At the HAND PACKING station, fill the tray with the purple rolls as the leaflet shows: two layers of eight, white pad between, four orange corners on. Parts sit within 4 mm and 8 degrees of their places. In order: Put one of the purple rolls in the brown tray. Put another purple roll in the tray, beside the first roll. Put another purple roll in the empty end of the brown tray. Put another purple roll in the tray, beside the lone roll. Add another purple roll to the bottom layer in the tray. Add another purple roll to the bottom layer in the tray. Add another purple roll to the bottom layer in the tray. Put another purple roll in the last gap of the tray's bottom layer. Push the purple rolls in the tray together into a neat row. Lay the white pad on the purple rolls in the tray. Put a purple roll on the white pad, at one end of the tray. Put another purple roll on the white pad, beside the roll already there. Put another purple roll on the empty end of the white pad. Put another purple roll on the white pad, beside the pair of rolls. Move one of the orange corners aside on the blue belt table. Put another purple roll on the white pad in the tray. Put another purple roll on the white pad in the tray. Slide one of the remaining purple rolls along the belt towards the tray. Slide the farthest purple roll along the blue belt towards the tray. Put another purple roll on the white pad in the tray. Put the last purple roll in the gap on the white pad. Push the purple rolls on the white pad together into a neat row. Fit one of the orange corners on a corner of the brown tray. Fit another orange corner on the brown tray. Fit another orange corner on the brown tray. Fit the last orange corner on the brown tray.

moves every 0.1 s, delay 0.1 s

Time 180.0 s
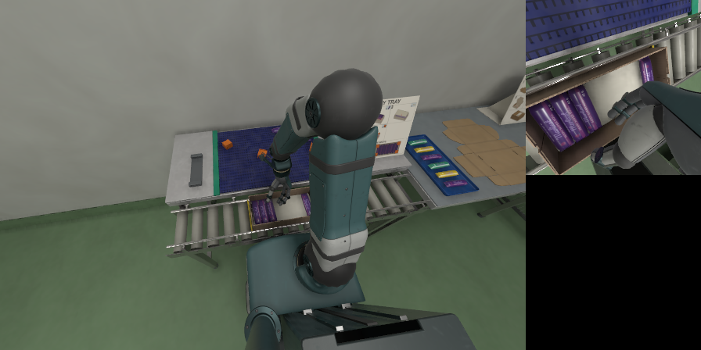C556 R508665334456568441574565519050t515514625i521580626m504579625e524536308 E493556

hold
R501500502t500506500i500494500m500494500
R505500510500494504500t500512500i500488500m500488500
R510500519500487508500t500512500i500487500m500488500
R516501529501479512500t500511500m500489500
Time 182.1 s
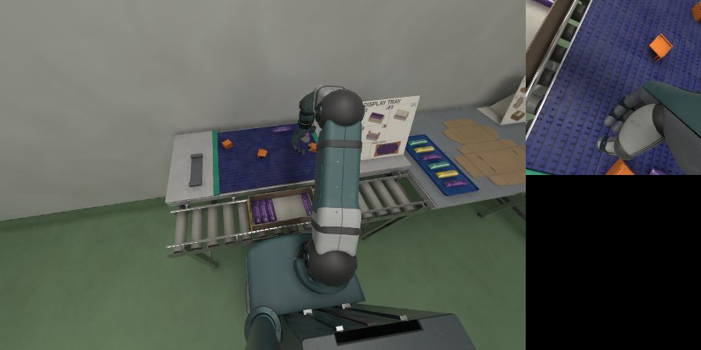C556 R552664405559579486420560506018t515530625i521563625m504563625e539561338 E493556

R523501533506462501500
R516506522504474500500
R508511512502486500500
R503509504501494500500
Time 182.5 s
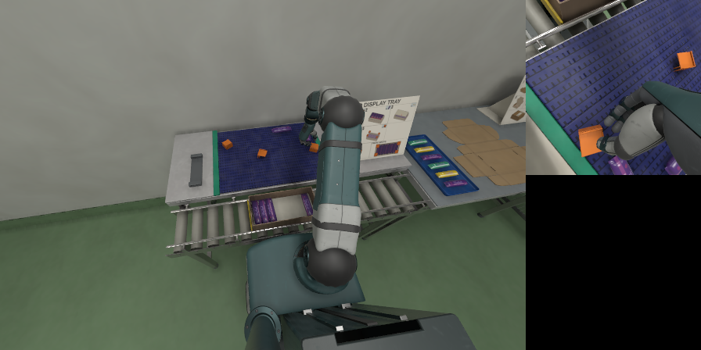C556 R562665420555580523427560468018t515530625i521563625m504563625e543566341 E493556

hold
hold
hold
R500511500
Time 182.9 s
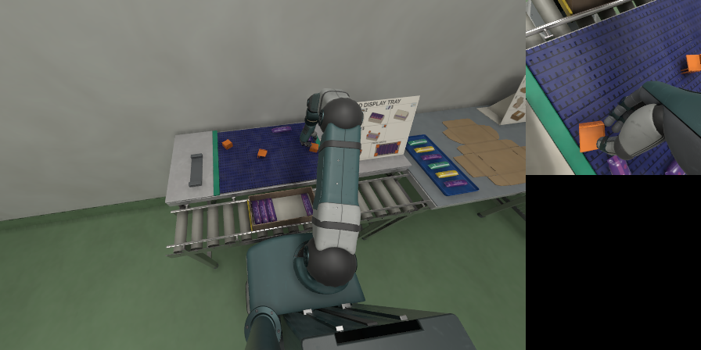C556 R563667421554580527428560465018t515530625i521563625m504563625e544568342 E493556

R500522500
R500524500
R499519501
R499511500
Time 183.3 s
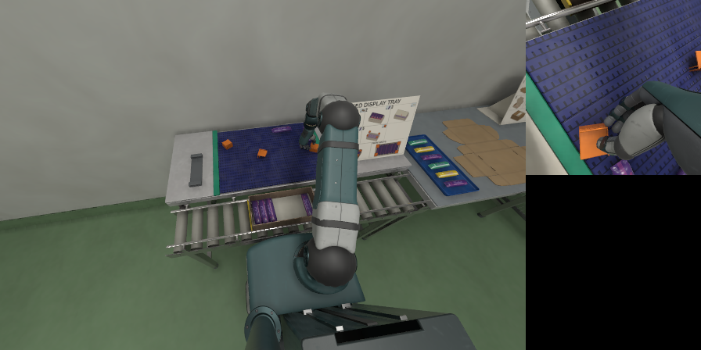C556 R563674421554580527428560465018t515530625i521563625m504563625e544571344 E493556

hold
hold
hold
Rt500506500i500495500m500496500
hold
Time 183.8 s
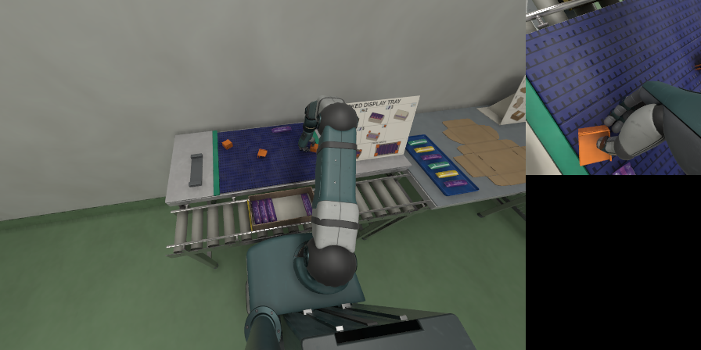C556 R562677421554580527428560465018t515530625i521563625m504563625e544573345 E493556

R501500500t500506500i500495500m500496500
Rt500501500i500499500m500495501
Rm500495500
R500500500m500495500
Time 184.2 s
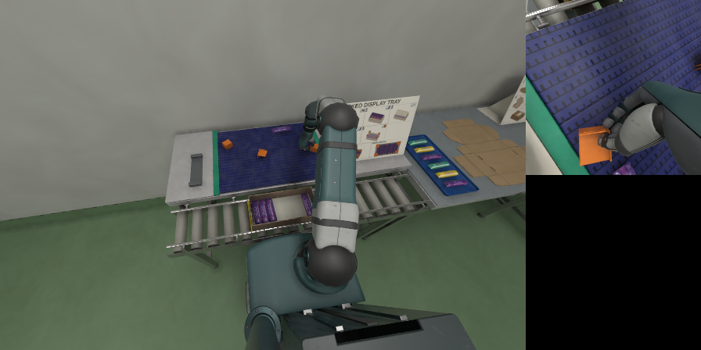C556 R563677421554580527428560465009t515534625i521559626m504558625e544573345 E493556

Rm500494499
Rt501506498i500496499m500499499
Rt501507498
Ri500496499
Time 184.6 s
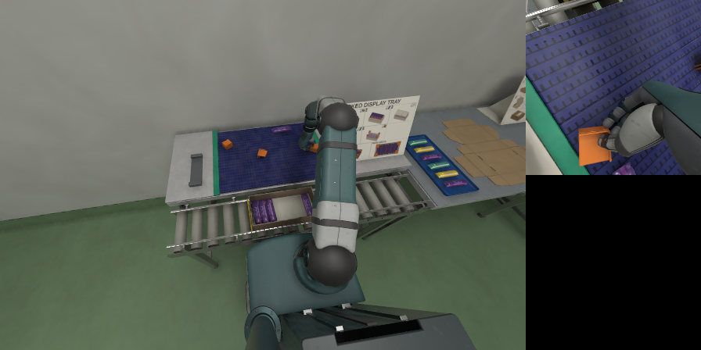C556 R563677421554580527428560465006t515534625i521559626m504552625e544573345 E493556

Rt500505499i500497499
Ri500497499
Rt500505499m500499500
Rt501506498i500496499
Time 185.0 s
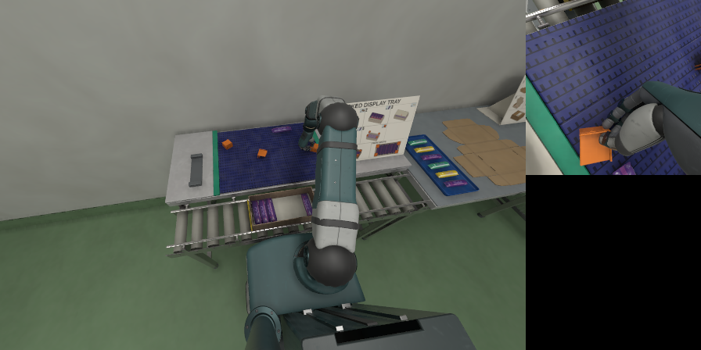C556 R563677421554580527428560465003t515537624i521557625m504554624e544573345 E493556

hold
hold
R500500500i499497499
R500499500
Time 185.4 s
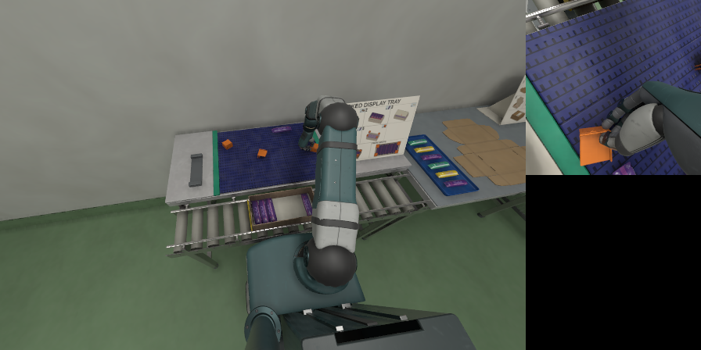C556 R562677421554580527428560465002t515537624i522556625m504553624e544573345 E493556

R500498500
R500497500
R500489500
R499476499i500496498m500499499
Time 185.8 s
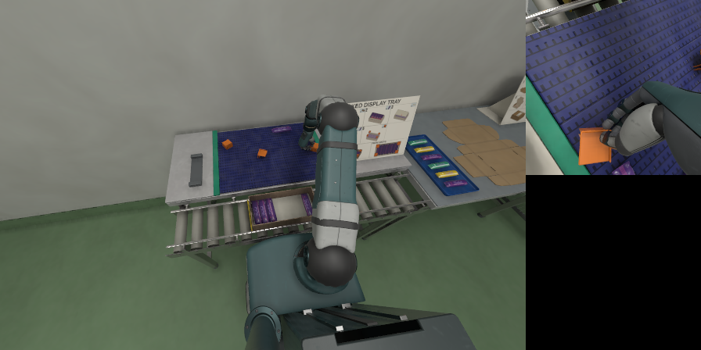C556 R562676421554580527428560465001t515539623i521556625m504553625e544572345 E493556

R489473492497498500500
R471481479493494501500
R465497476492493501500t501505499m500499500
R473516482494495500500t501506498
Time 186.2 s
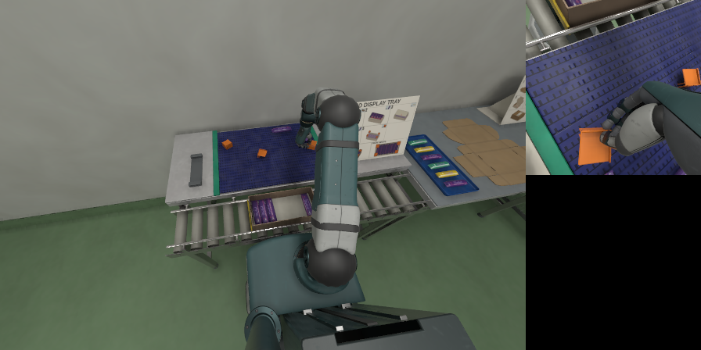C556 R554667415552582525430557457000t515539623i521555624m504553624e541565341 E493556

R486525490t501505499
R495522496t500504499
R499513499499500500500t500503499m501498499
R500505500i500497500
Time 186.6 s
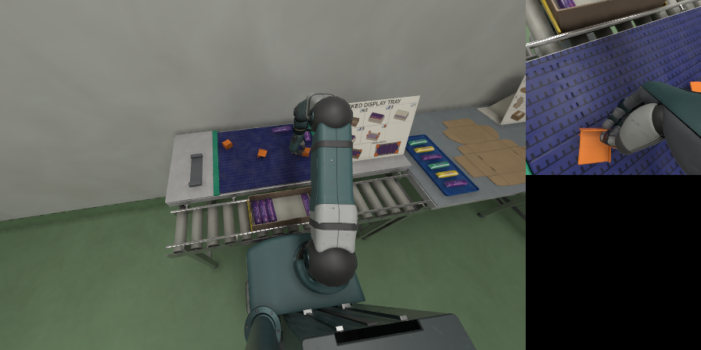C556 R548676411551583523432555453000t515540624i521555624m504553624e537567342 E493556

hold
hold
hold
Rt500502500i500499500m500499500
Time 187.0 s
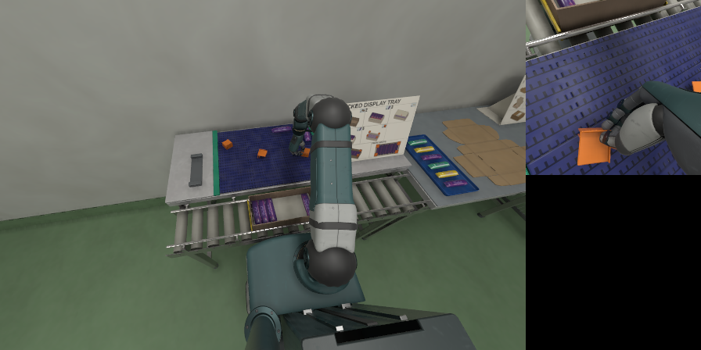C556 R549676411551583523432555452000t515539624i521554625m505552624e537568343 E493556

Rt500501500i500501500m500501500
Rt500498500i500503500m500502500
Rt500496500i500505500m500505500
R501501500t500493500i500507500m500509501
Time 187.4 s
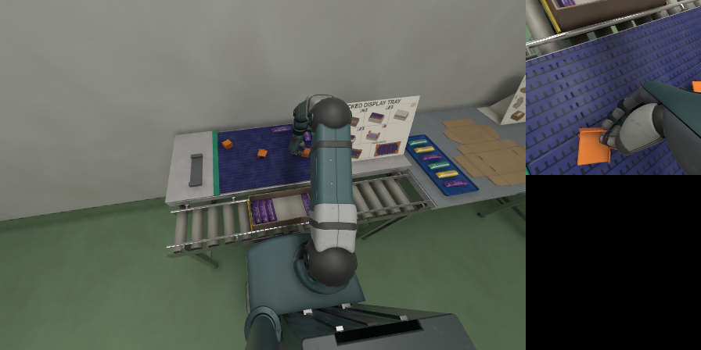C556 R549676411551583523432555452002t515537624i521556625m505554624e537568343 E493556

Rt500492500i500506500m500508501
Rt500496500m500506501
hold
hold
hold
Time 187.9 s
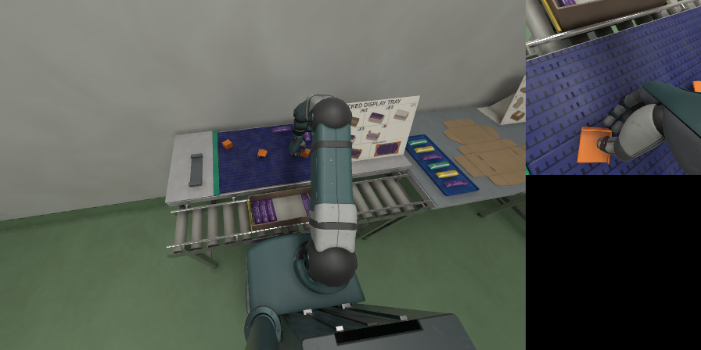C556 R549676411551583523431555452017t515530624i521563625m505563625e537568343 E493556

R500499500
hold
R500494500
R500484500
R500476500503502500500
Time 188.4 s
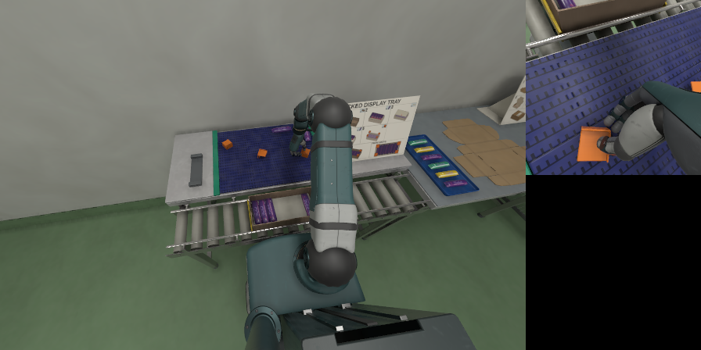C556 R549674411551583523432555452017t515531624i521563625m505563625e537567342 E493556

R501471500507507499500
R501480500508509499500
R501498500505507500500
R500508500503504500500
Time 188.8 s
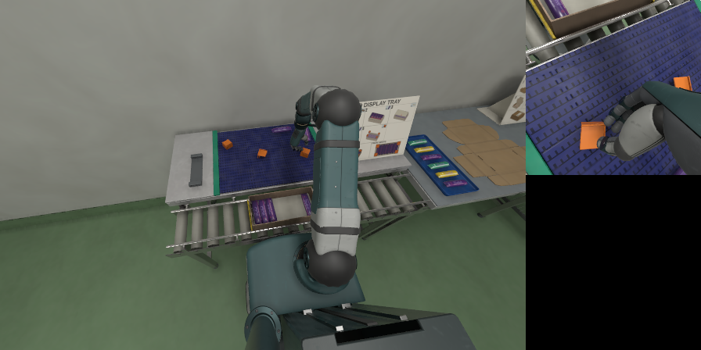C556 R549665412554580525428560464017t515531624i521563625m505563625e537559337 E493556

hold
hold
hold
hold
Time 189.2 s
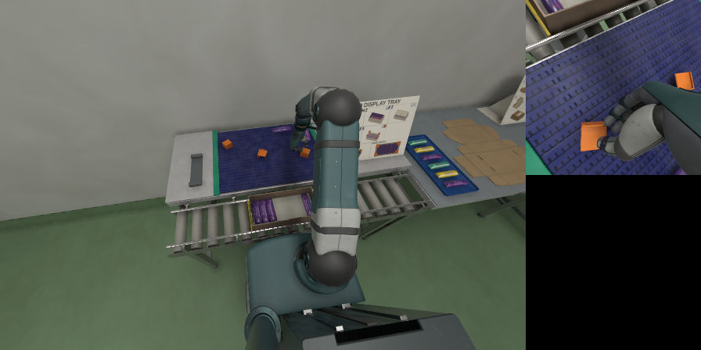C556 R549667412555580525427560467017t515531624i521563625m505563625e537559337 E493556

R499507502500504500500
R497514503500507500500
R498518503500505500500
R499518501500502500500
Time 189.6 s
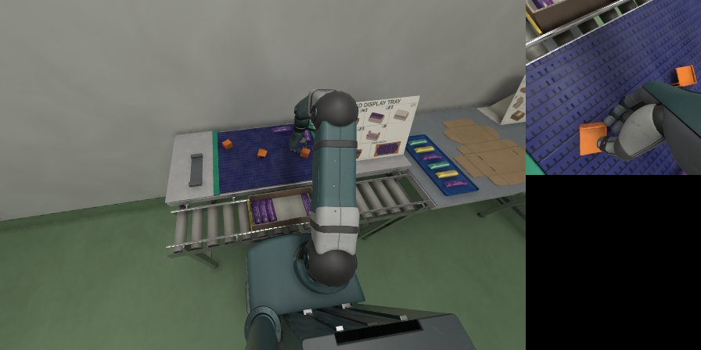C556 R548671412556580522425560471017t515531624i521563625m505563625e537562339 E493556

R500514500
R500511500
R500506500
hold
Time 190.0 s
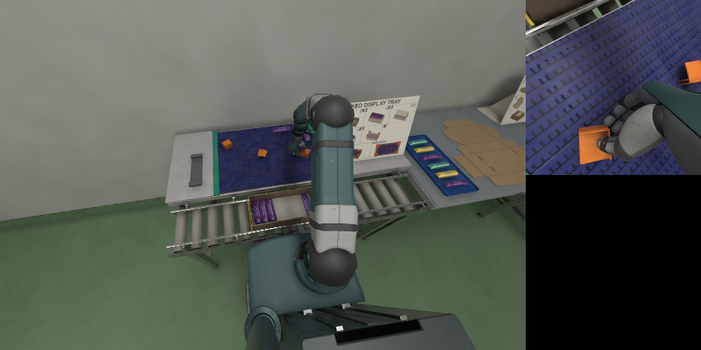C556 R548677412556580521425560472017t515531624i521563625m505563625e537565341 E493556

hold
hold
Rt500504500i500496500m500495500
hold
Rt500504500m500495500
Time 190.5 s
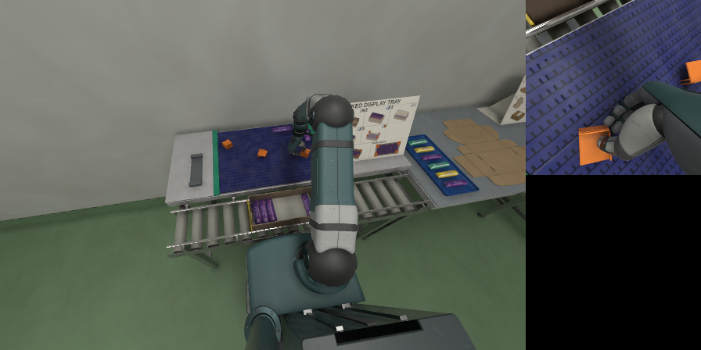C556 R548677412556580521425560472014t515532624i521561625m505561626e537565341 E493556

Rt500504500i500496500m500495500
Ri500496500m500495500
Rt500499500i500496500m500495500
Rt500501500i499500500m500499500
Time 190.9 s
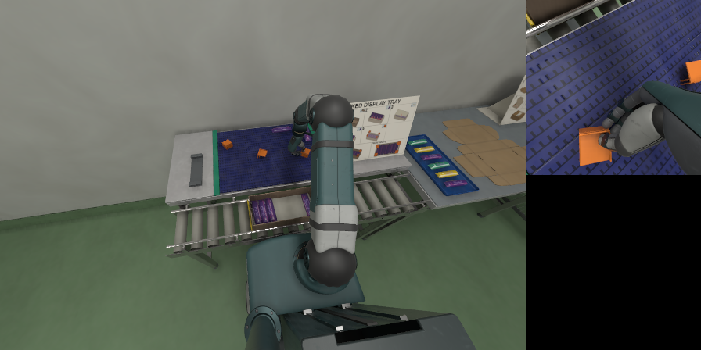C556 R548677412556580521425560472006t515535624i522557625m505555626e537565341 E493556

Rt500505499i499498499m500500499
hold
Ri500497499m500499499
R500501500t501505498
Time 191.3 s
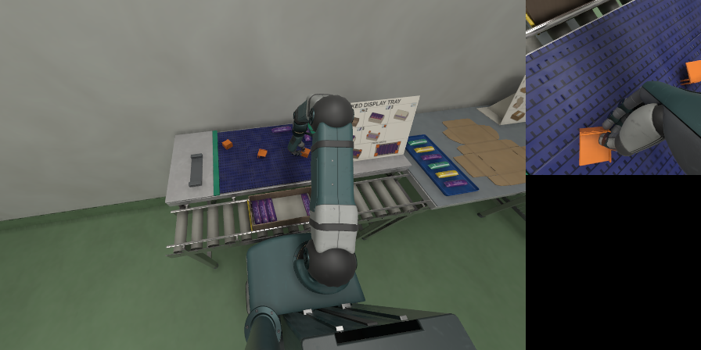C556 R548677412556580521425560472004t515536624i521556625m505554625e537565341 E493556

Rt501506498i500497499m500498499
hold
hold
hold
R500500500
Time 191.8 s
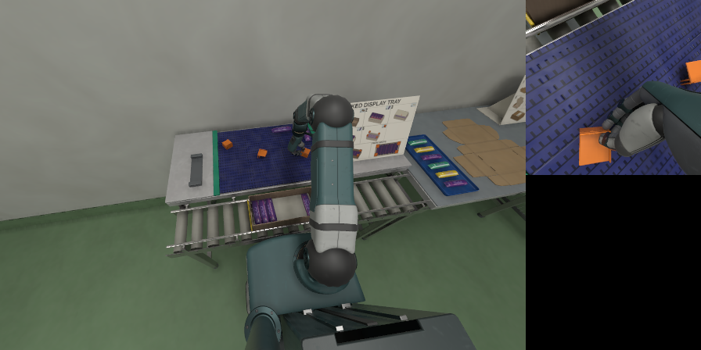C556 R548677412556580521425560472003t515536624i521556625m504553624e537565341 E493556

R501498500m500499500
R501497500
R500495500i500497499
R500487500
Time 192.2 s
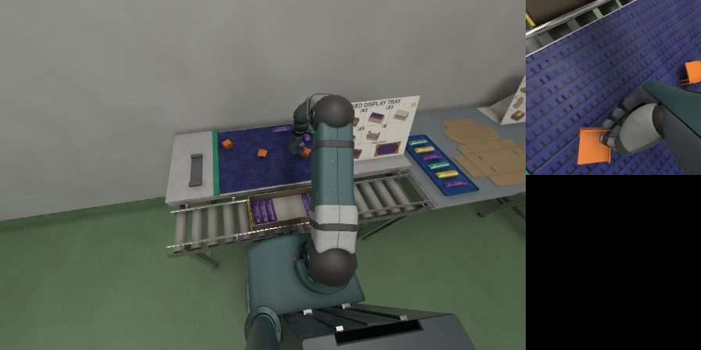C556 R549676412556580521425560472001t515538624i521556625m504553625e537565341 E493556

R500480501499500500500t500504499i500496499m500498499
R500483502494500500500t500505499
R499491503490500500500t500506498i499495498
R499506503492500500500t500508498i499495498m500497499
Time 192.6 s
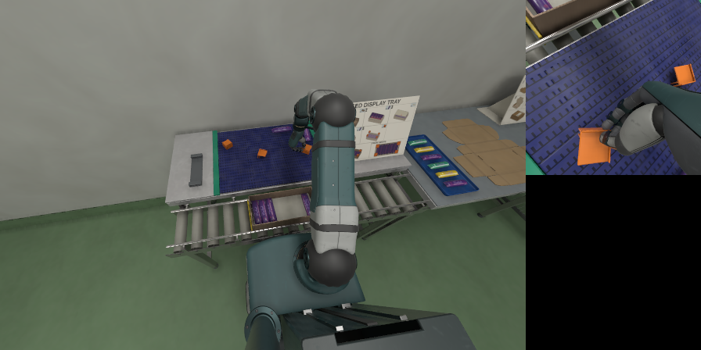C556 R548669413556581517425558469000t515539624i521555625m504553624e537564340 E493556

R500517501
R500518499
R500513500i500494498
R500506500m500497499
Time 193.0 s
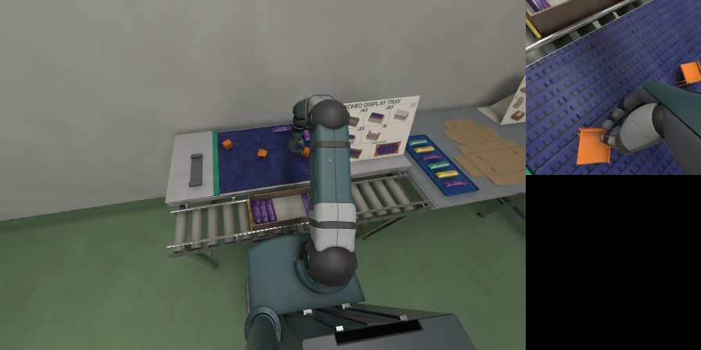C556 R548675413556582513425557466000t515539624i521554624m504552625e537570344 E493556

Rt501506498i500495499
Rt501508497
Rt501509497
Rt501507498i499497499m500499500
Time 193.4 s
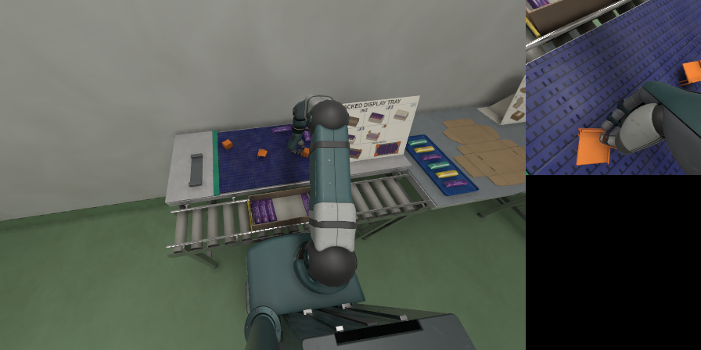C556 R548676413556582513425557466000t515539624i521553625m504551624e537570344 E493556

Rt500502500i500499500
Rt500499500i500501500m500501500
Rt500497500i500503500m500504500
Rt500495500i500505500m500506500
R500501500t500492500i500510500m500511501
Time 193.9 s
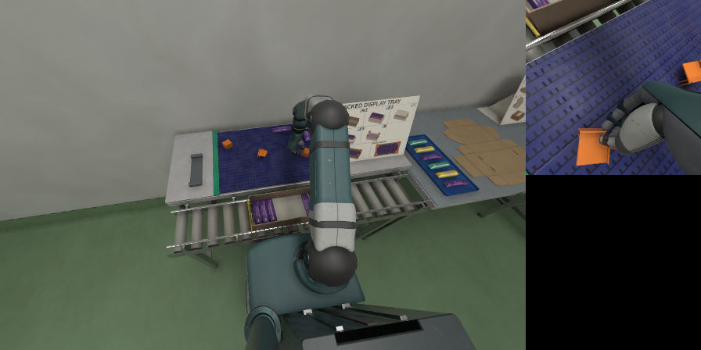C556 R548676413556582513425557466001t515537624i521554625m504552624e537570344 E493556

Rt500492500i500507501
Rt500496500
Rt501500500i500501500
Rt500501500m500501500
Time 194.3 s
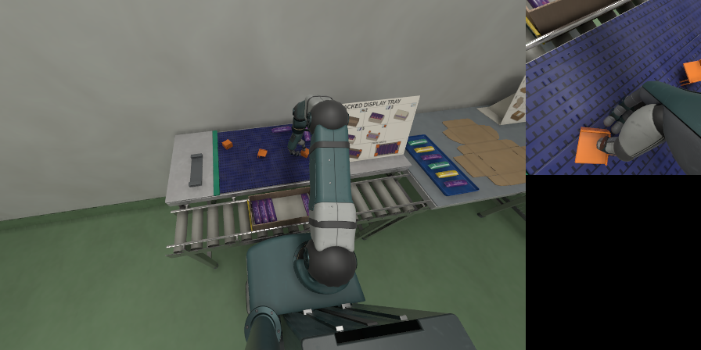C556 R548676413556582513425557466019t515529624i521563626m504563625e537570344 E493556

Rt500501500
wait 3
R500497500
R500489500
R501480500501501500500
R501473500504505499500
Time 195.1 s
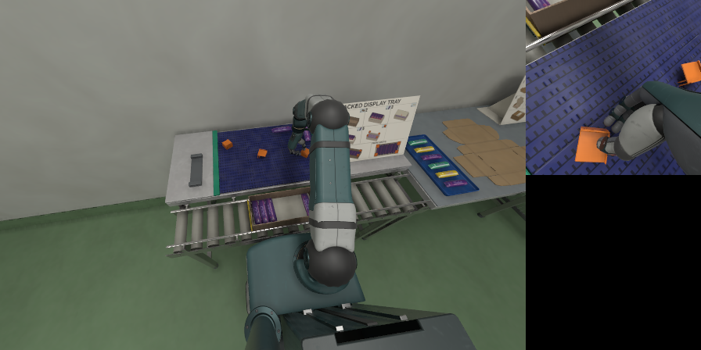C556 R548674413556582513425557466018t515530624i521563625m504563625e537569344 E493556

R501473500507509499500
R501488500507508499500
R501505500505505500500
R501508501
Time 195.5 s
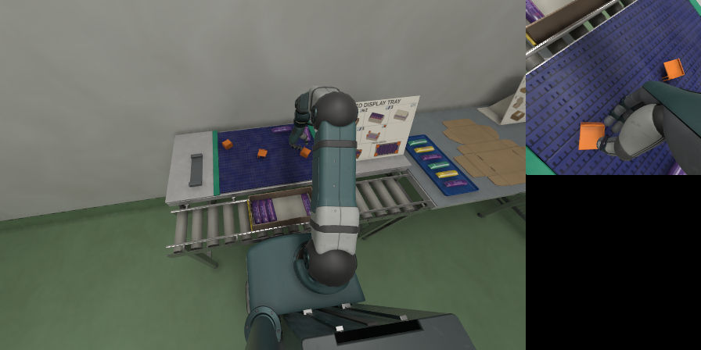C556 R549665413558580514423560478018t515530624i521563625m504563625e537562339 E493556

hold
hold
hold
R499506502500505500500
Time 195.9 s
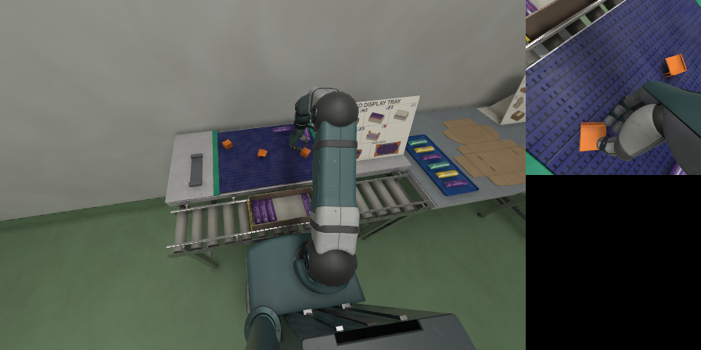C556 R549667413558580514422560481018t515530624i521563625m504563625e537562339 E493556

R498512504500510500500
R499517504500508500500
R500518502
R500516500
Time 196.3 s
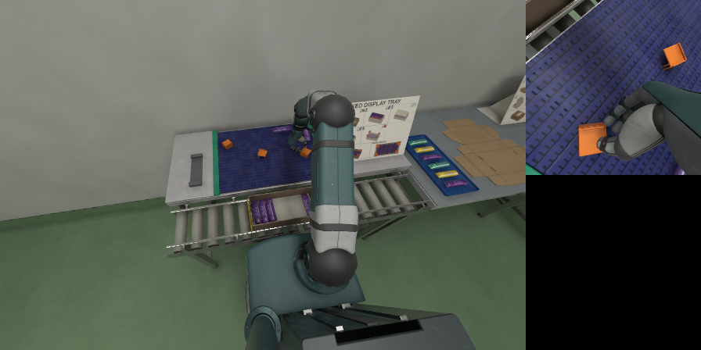C556 R549672414560580509421560488018t515530624i521563625m504563625e537566341 E493556

R500512500
hold
R500502499
hold
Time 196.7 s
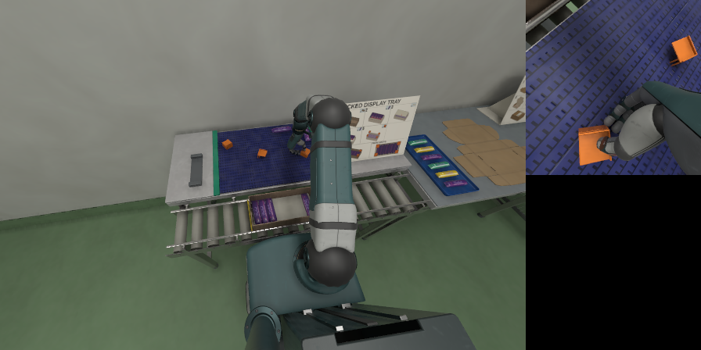C556 R549677414560580508421560489018t515530624i521563625m504563625e537568343 E493556

R500500500
Rt500505500i500496500m500495500
hold
Rt500505500i500496500m500495500
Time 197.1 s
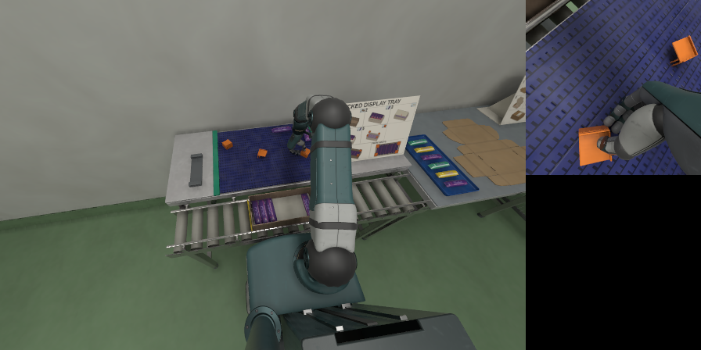C556 R549677414560580509421560489014t515532624i521561625m504561626e537568343 E493556

Rt500499500i500495500m500494500
Rt500499500i500501500m500495500
Ri500501500m500494500
Rt500503499i500499499m500499499
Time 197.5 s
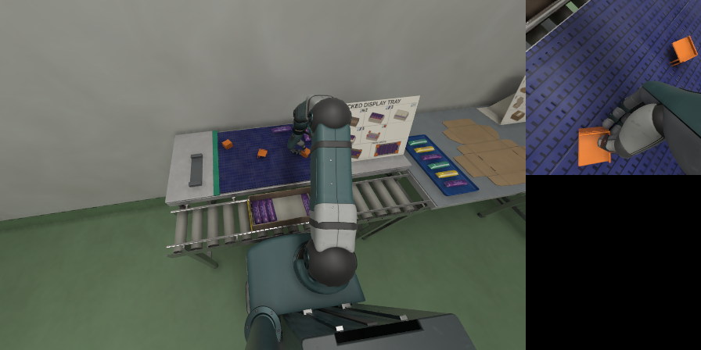C556 R549677414560580509421560489009t515532625i521558625m504554626e537568343 E493556

Rt501507498i500495499m500500499
Rt501508498i500494499m500500499
hold
hold
Ri499496499
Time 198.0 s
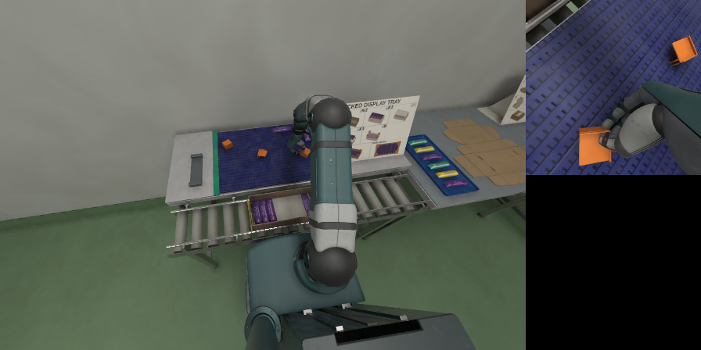C556 R549677414560580509421560489003t515536624i522556625m504553625e537568343 E493556

hold
Rm500499500
Rt501506499
Rt501507498i500495498
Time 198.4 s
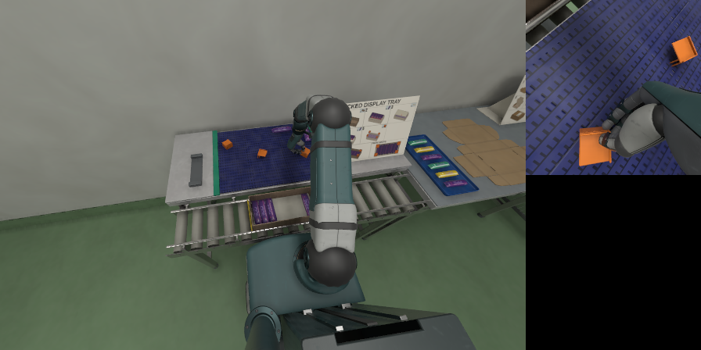C556 R548677414560580509421560489003t515536624i521555625m504553625e537568343 E493556

Rt501508498m500498499
R500499501t501509497i500494498
R500498501t501510497
R500497500t501507498i499496499
R501495500t501504499i499497499
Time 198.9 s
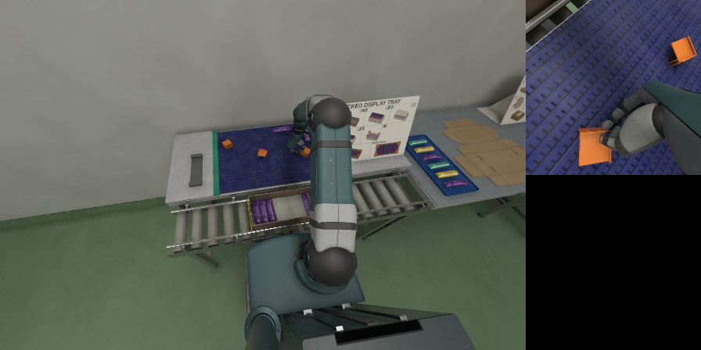C556 R548677414560580509421560489000t515538624i521554625m504552624e537568343 E493556

R501488500
R500481500
R499483500t500505499i500495499
R498492500
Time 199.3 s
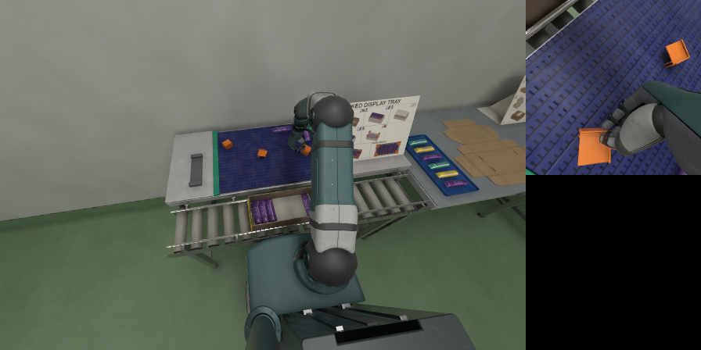C556 R549672414560580509421560489000t515538624i521555625m504552624e537565341 E493556

R498506501
R499516501
R500517500t501506498i499495498m501498500
R500512500
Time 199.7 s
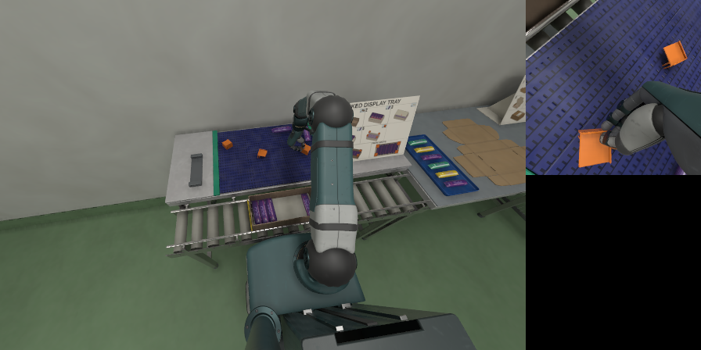C556 R548673414560580508421560489000t515538624i521554625m504552624e537566342 E493556

R500506500
hold
hold
Rt501505499i500497499
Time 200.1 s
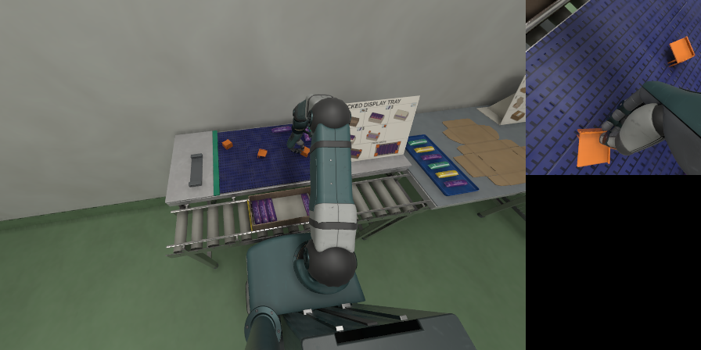C556 R548676414560580509421560489000t515538624i521553625m505551625e537568343 E493556

Rt500502500i500499500m500499500
R501500500t500499500i500501500m500501500
Rt500497500i500503500m500504500
Rt500495500i500505500m500506500
Rt500491500i500510500m500511501
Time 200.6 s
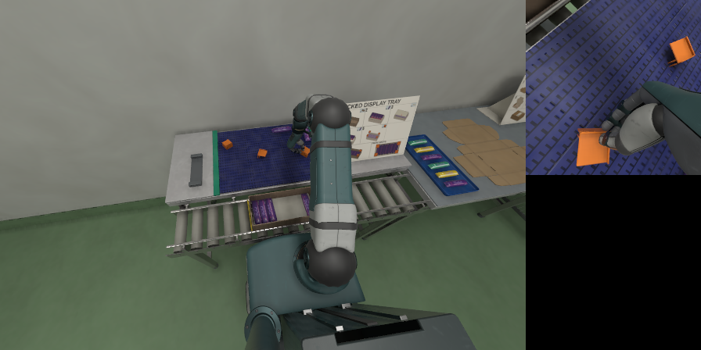C556 R548676414560580509421560489002t515536624i521555625m505552625e537568343 E493556

Rt500494500i500508500
Rt500498500i500505500m500506500
Ri500501500
hold
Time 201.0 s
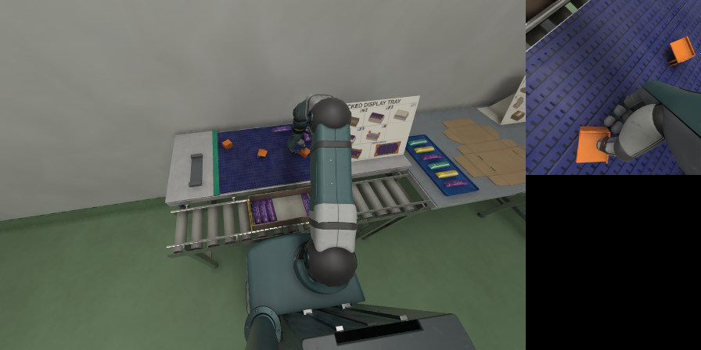C556 R548676414560580509421560489019t515529624i521563625m505562626e537568343 E493556

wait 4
R500498500
R500489500
R500480500
R501473500500505500500
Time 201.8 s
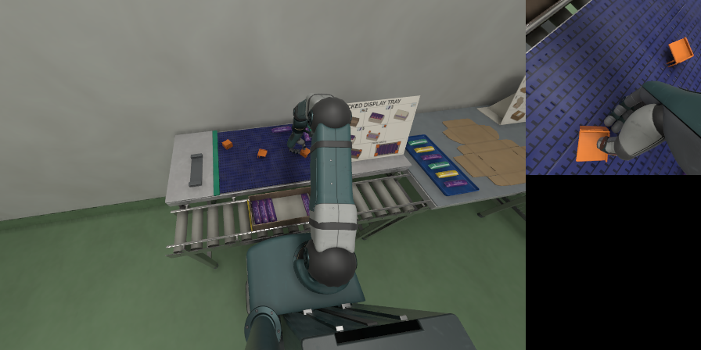C556 R548674414560580509421560489018t515530624i521563625m505563625e537567342 E493556

R502473501500510500500
R502488502500509500500
R501505501500506500500
R500508501
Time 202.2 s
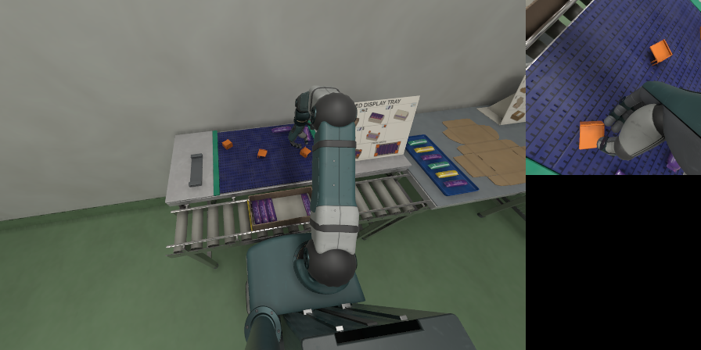C556 R549665415560580503420560497018t515530624i521563625m505563625e537563340 E493556

hold
R500500500500500500500
hold
R500502500
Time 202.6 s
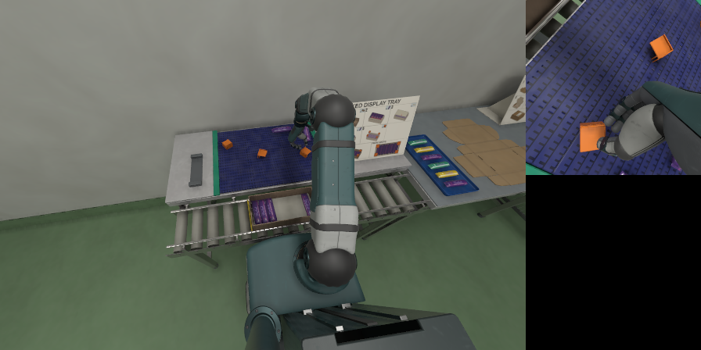C556 R549667415560580501420560499018t515530624i521563625m505563625e537565341 E493556

R500511501500502500500
R500521503500505500500
R500523503
R500519501
